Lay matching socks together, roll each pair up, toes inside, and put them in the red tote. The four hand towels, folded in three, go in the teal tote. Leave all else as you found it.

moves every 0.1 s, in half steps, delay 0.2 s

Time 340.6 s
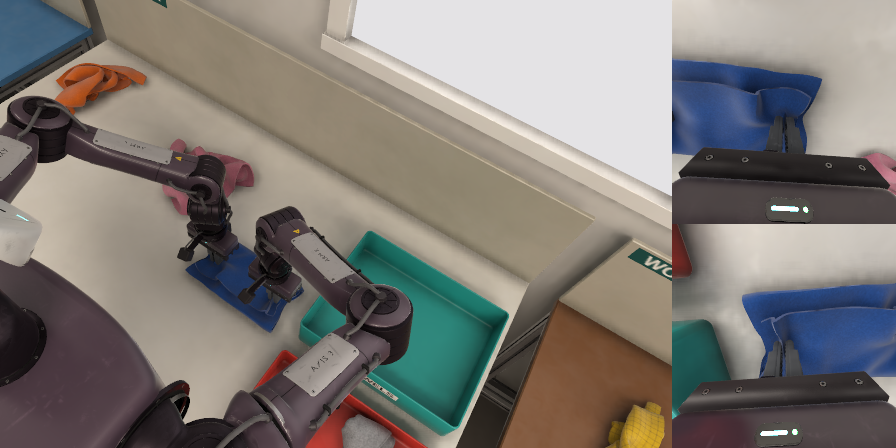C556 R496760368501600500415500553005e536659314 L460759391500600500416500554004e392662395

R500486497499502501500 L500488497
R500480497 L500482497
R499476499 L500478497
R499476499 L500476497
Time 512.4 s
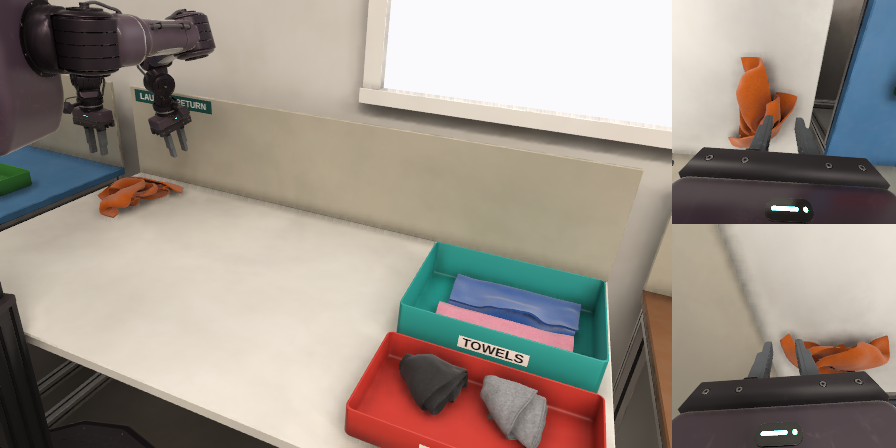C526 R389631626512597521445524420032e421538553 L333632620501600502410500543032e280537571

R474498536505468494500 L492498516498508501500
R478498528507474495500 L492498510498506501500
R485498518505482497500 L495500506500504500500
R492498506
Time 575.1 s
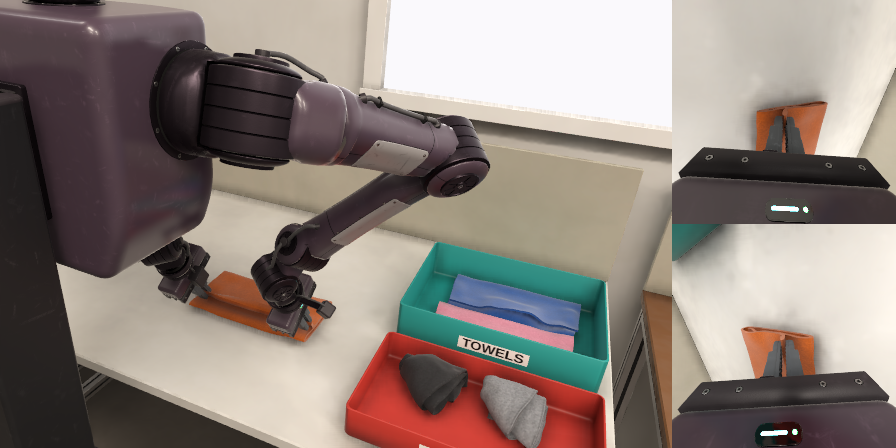C526 R492665468524582552465557426005e540557420 L436665492524582552534443574005e373557502

R499498498500500500517 L499498498500500500518
hold
hold
hold
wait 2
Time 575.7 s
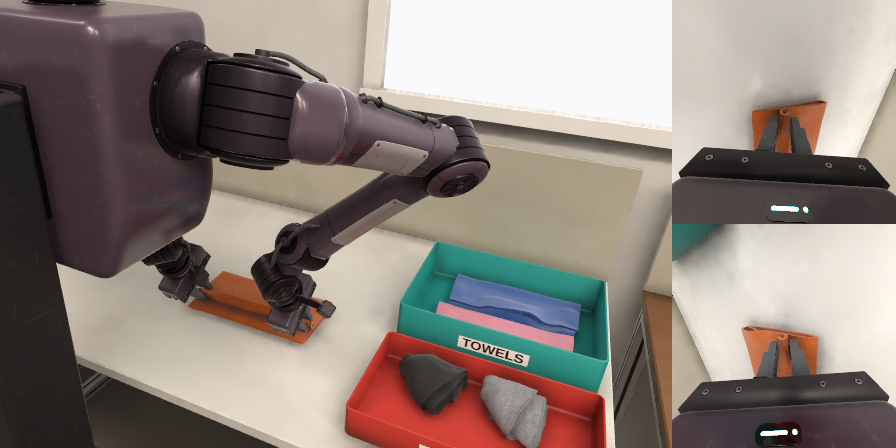C526 R492665468523582552465557425022e540557420 L436665492523582552534443575022e373557502

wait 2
R497498492 L498498494
R494496487500498500500 L495496489497500500500
R493488483497498500500 L491488484496500501500
R489478481494498502500 L492478481494498502500e479502498
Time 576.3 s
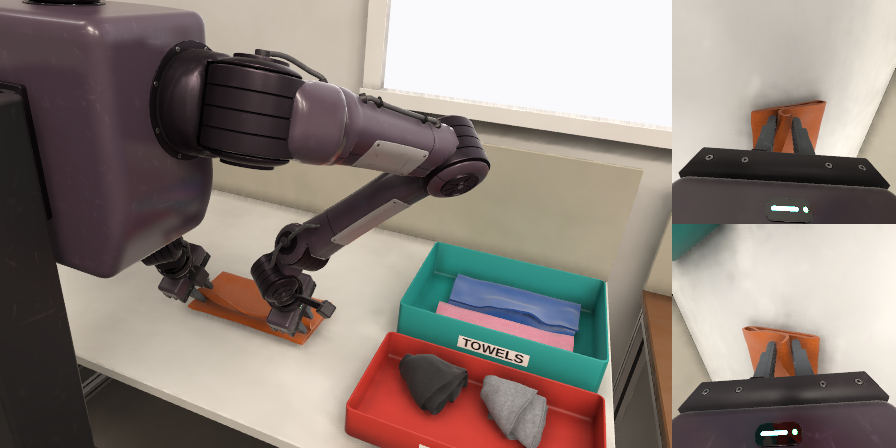C526 R492665467524582552465557425022e540557419 L436665491524582552534443574022e373558502

R488470479487498506500 L492470479487498506500
R492464481483498507500 L492464479481500508500
R496464483483500507500 L491464487483500507500
R496470491486500505500 L494470492487500506500
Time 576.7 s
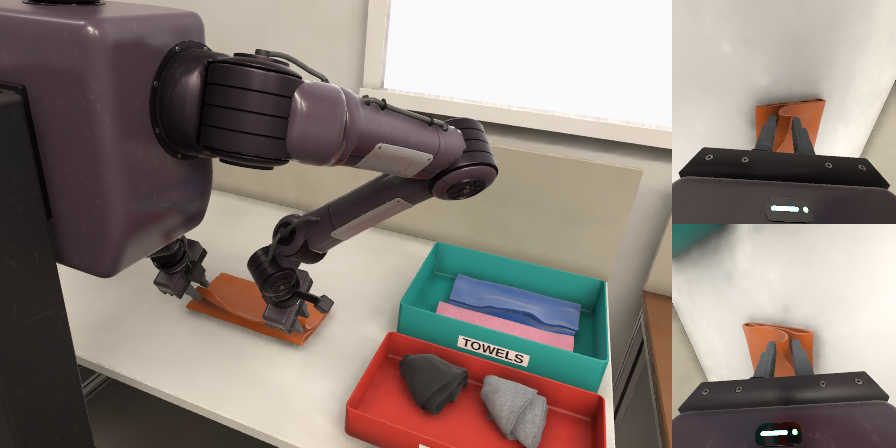C526 R489660463521585548465552422022e543557415 L435660488521586547535448578023e367558501

R498482494492500503500 L497482495
hold
hold
hold
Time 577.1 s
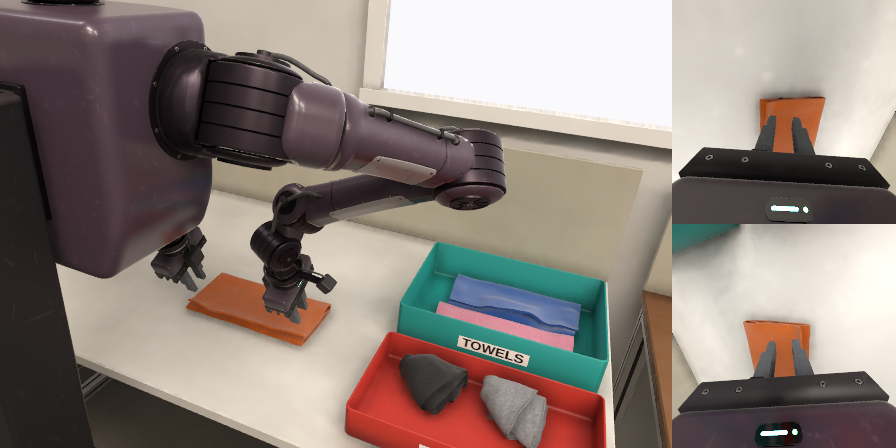C526 R489654461517590539464543417022e544558410 L433654486518591538537458583023e362559500

R500496503500506503540 L500496500497494500540
R501494504496514505500 L501494504494486499500
R505492507494522509500 L503492508489480498500
R506492508494528512500 L504490509486474498500
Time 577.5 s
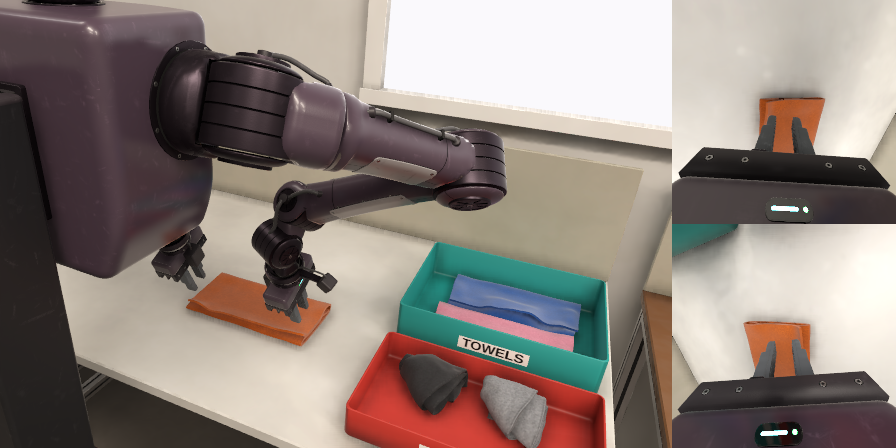C526 R489654462517591538460542418022e544558410 L433654486517591538534459585023e362559499

R505490511494530512500 L502490510486470498500
R504492509495530513500 L504492509486472498500
R503494508493530515500 L504494509485472496500
R503494508492530513500 L505494507485472496500
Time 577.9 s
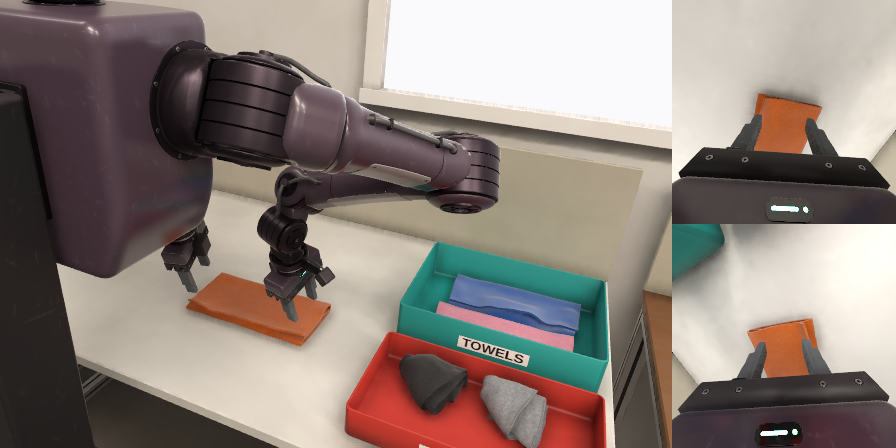C526 R490652464515594529438532428062e543560411 L434652489511595530513469594063e363561499

R501494509492530513500e496496512 L503496508486470498500
R503496508494530512500 L504496509486470498500
R504498509495530513500 L505496507486472498500
R503498508493530515500 L503498505485472496500
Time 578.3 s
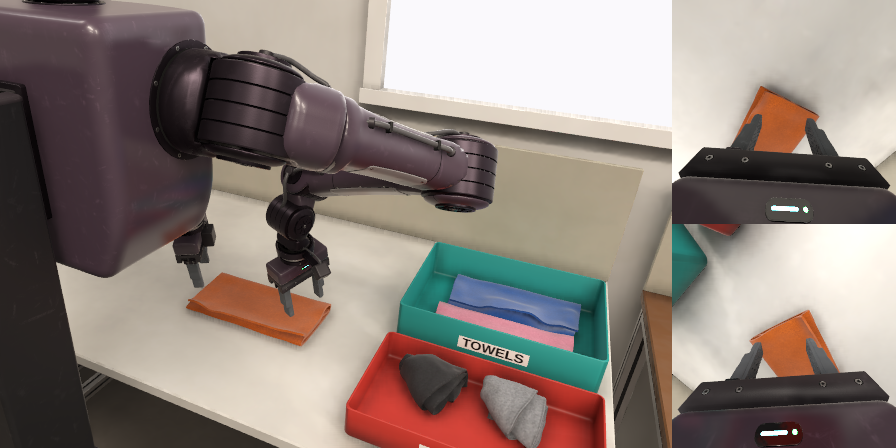C526 R491651466512597521422522441062e542560412 L435651491508597522493478597063e363561499

R503498508492530513500 L503498505487472495500
R501498504494528512500 L503498505488472496500
R499500506496530512500 L503500505486470498500
R502500506496532512500 L506500505488470496500e501498502
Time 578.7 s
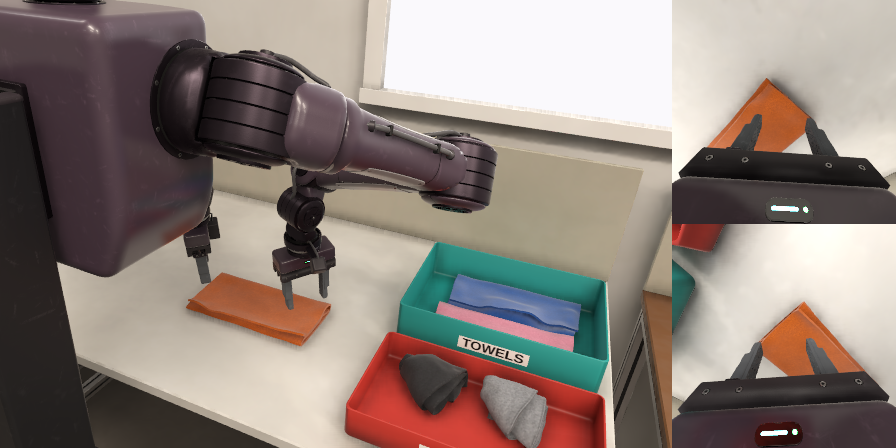C526 R492651468506599514409511460062e542560413 L436651492507599513471489595063e362562499

R502502506495530511500 L503502505489470495500
R500504507495530511500 L505504507489468495500
R499506506497532510500 L503506505490468497500
R500508507497532510500 L504508502490468497500
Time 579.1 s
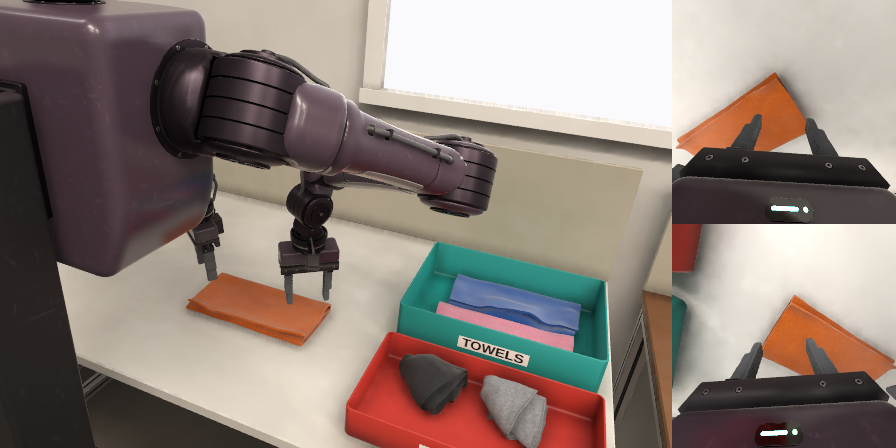C526 R492651470500600510402502482062e542562412 L438651494508600506450499586063e362562498

R499510506498530511500 L504510502489468495500
R499512506498532511500 L505512504489468495500
R499514506495532511500e497506502 L507512503490470497500
R497514507495532511500 L507512503490470497500
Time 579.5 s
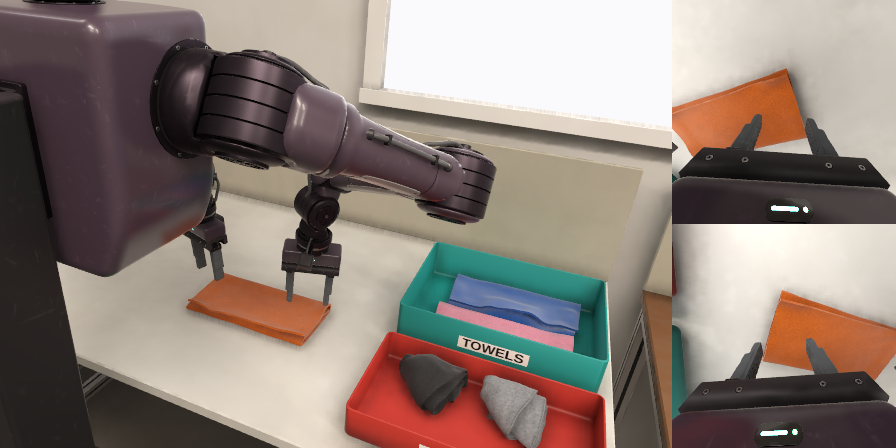C526 R492654472494599508400493507062e541564411 L439654495510600500430507571063e361564497

R497514507497530510500 L504516502489468495500
R496514505497530510500 L504516502489468495500
R498512504499524508500 L504512499493476497500
R498510501499518506500 L502510499494484499500
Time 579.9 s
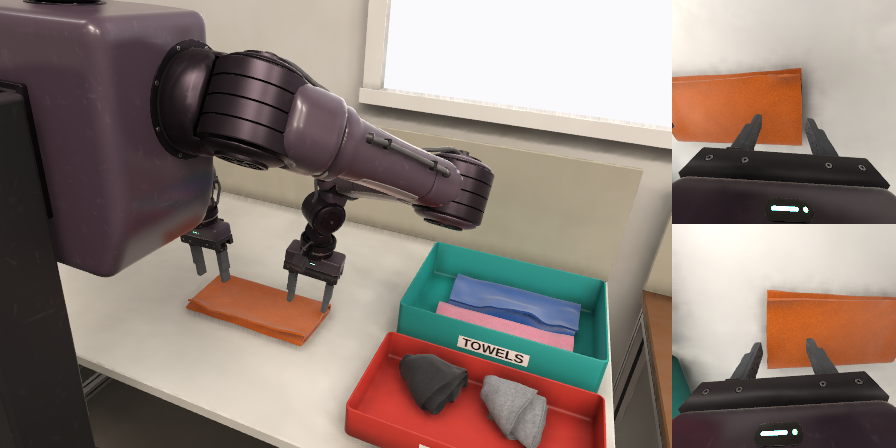C526 R492657473488599507406486531062e541566411 L440657496513599495415514551063e360567496

R499504498500510503500 L502504499496490498500
R499500498
hold
hold
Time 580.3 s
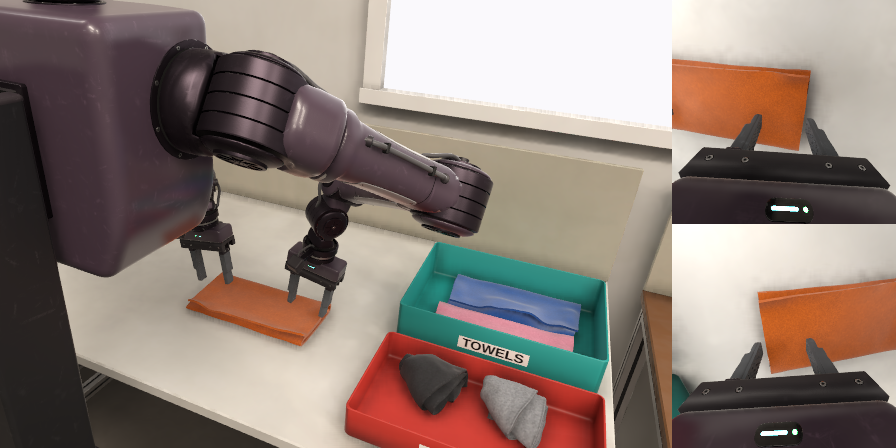C526 R492659474485599507411483542062e540568409 L441659496516598492410517541063e360569495

R499506498 L499508498
R499516496 L497516500
R499524496500500503500 L497524500e510504500
R498526497 L499528498502502499500
R498522497 L500524500
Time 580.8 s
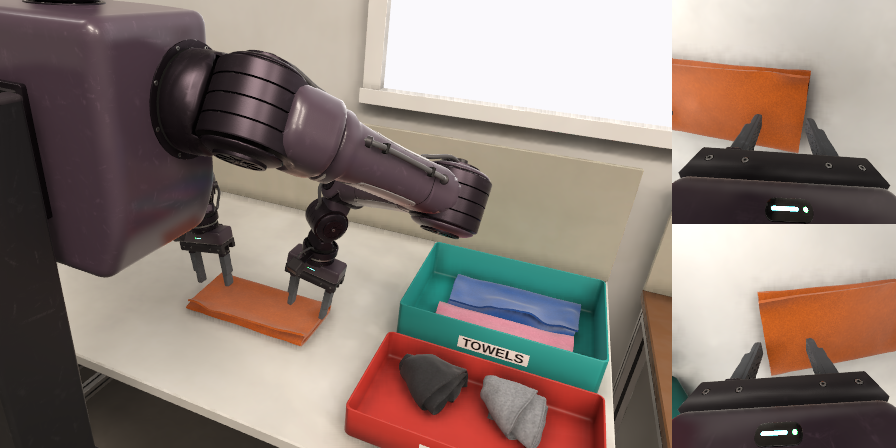C526 R492661474485599507410483541062e540568409 L441661496516599492410517541063e360569494

R499518498 L499518498
R500514497 L499512498
R499510496 L499510498
hold
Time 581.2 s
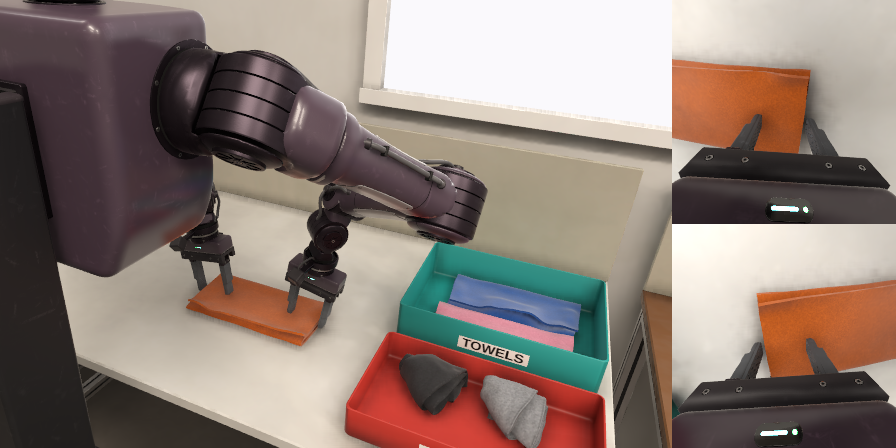C526 R492666474484598507411482541062e539571409 L441666497516598493411517542063e360571494

R499502498 L499502498
L499500498
hold
hold
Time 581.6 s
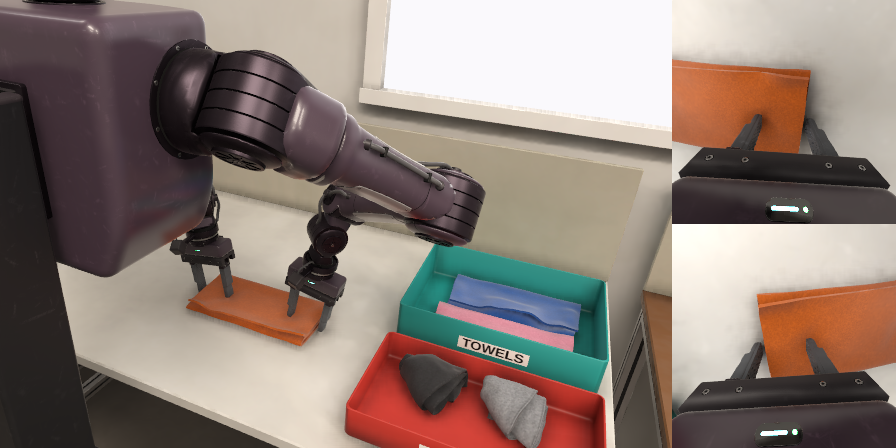C526 R492668473484598507411482541062e538571409 L441668497516598493411517542062e361571494

R497500500501500502490 L502500496499500498486
R493500500502500503490 L505500494498500497500
R490502502503500505485 L509502491497498495500
R491502501503500505500 L509502491497498495500
R496502501 L507502495499500496500
R496502501 L503502498500500497497
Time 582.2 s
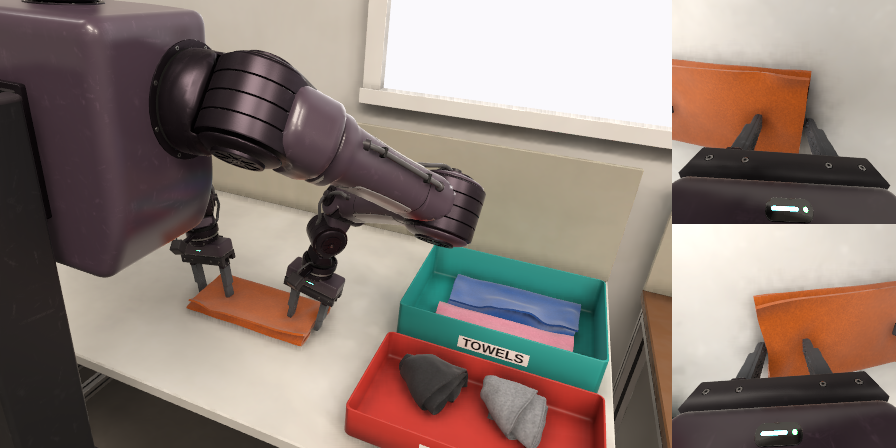C526 R491668474482598508411480541053e538571409 L441668496518598492411519541054e361572493

L503502498499500498500
hold
hold
hold
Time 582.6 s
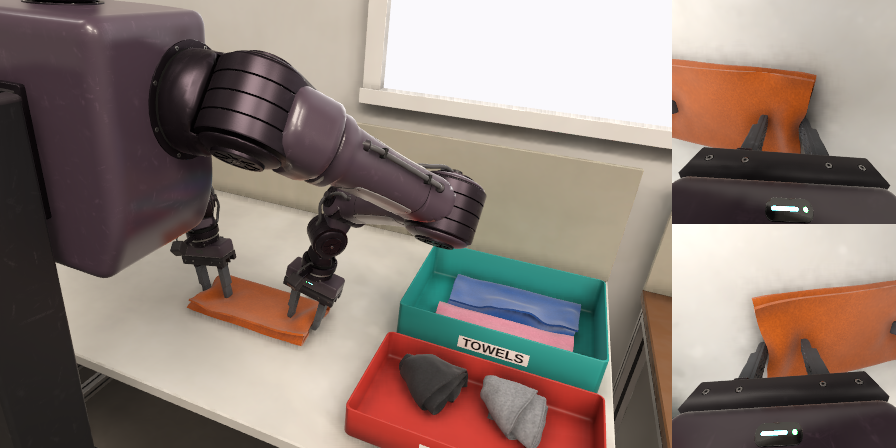C526 R490668474481598509411479541048e538572408 L442668496519598491411521541046e360572493

R497502502502498506490 L503502498498500494490
R493502505504498509490 L507502495497500492500
R489502505506500508490 L505500497497500492500
R489504508506500508500 L506502498496500491500
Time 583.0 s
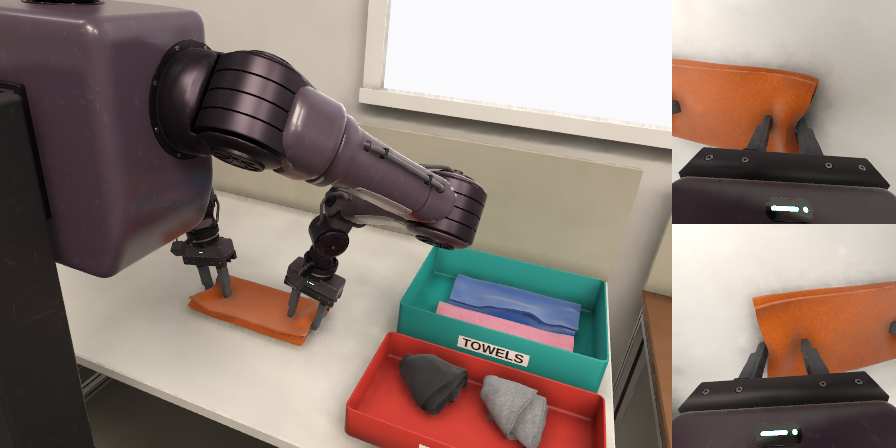C526 R490668474479597509412477541048e539572408 L443668495521597490412523541036e360572493

R495504503502500506497
R495504503
hold
hold
